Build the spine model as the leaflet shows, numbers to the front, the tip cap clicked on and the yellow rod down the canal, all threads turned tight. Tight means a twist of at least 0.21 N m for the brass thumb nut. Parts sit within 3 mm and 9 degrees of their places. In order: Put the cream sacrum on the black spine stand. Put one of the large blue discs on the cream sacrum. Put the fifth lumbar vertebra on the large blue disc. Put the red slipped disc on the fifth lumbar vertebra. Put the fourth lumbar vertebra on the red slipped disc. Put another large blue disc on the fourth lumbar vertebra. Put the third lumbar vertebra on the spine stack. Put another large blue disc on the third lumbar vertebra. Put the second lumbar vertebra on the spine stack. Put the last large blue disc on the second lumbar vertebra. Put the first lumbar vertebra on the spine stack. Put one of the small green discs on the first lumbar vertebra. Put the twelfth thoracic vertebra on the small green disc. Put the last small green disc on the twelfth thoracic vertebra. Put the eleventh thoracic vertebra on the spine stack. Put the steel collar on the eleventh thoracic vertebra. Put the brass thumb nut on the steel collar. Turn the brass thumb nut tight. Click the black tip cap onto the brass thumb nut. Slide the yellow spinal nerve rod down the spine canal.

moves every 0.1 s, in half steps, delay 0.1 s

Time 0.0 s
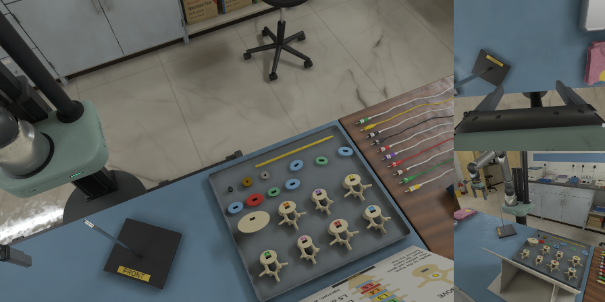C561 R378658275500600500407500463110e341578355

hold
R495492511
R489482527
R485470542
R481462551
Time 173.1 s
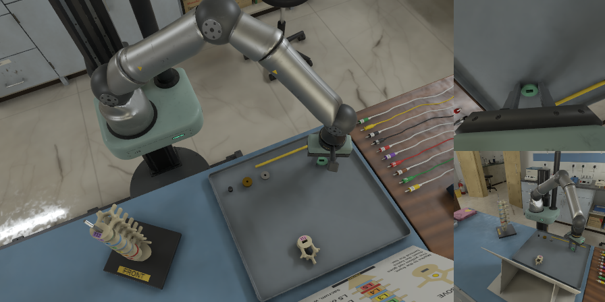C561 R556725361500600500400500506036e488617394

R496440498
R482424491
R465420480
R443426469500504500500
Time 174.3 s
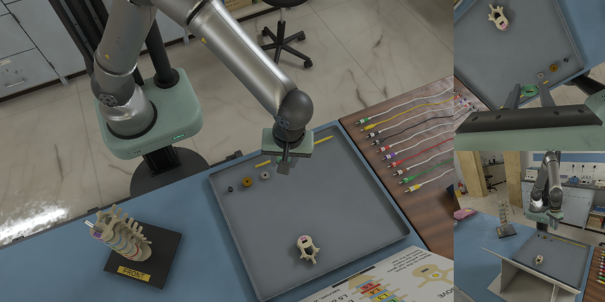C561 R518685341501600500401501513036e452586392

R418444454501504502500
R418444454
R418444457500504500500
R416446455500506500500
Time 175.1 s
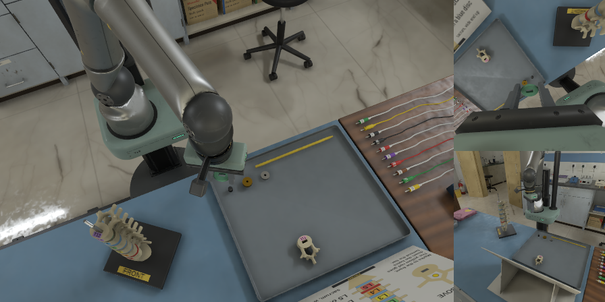C561 R481660321501600500402500519036e427578390

R419446456498504501500
R418444457498504501500
R418444457500504500500
R418446454501506502500
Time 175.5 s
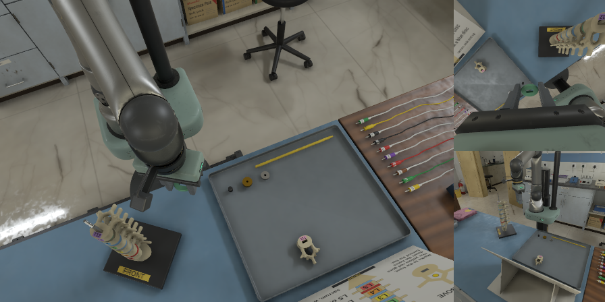C561 R462647311501600500402500522036e420577390

R418446454
R418448454500504500500
R416452455500506500500
R410470457
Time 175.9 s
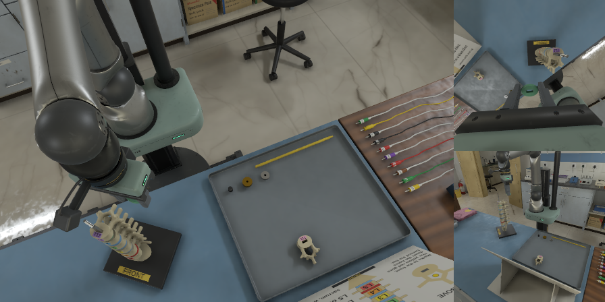C561 R444635301501600500403500526036e420577387

R410494460498504501500e513504479
R431518469
R462534483
R481526493
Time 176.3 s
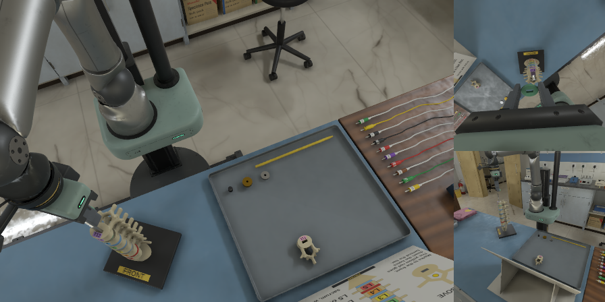C561 R427636293500600500404500528036e422578383

hold
R501500502500500500500
R502500499
hold
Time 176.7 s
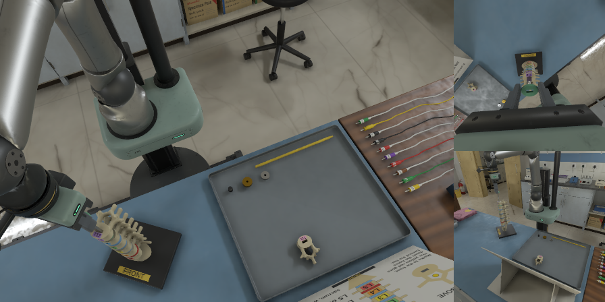C561 R425638293500600500404500528036e421578383

R500502500
R500506500
R502508499
R502508499
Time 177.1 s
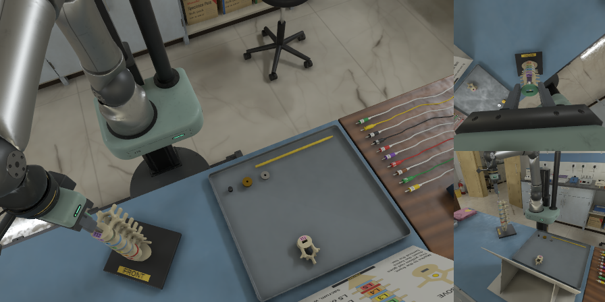C561 R425639293500600500404500528036e422578383

hold
hold
hold
hold
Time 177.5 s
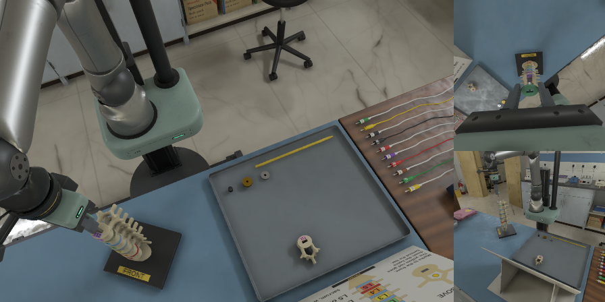C561 R426640293500600500404500528036e422578383

hold
R498522501
R498546501
R500556500
R500556500
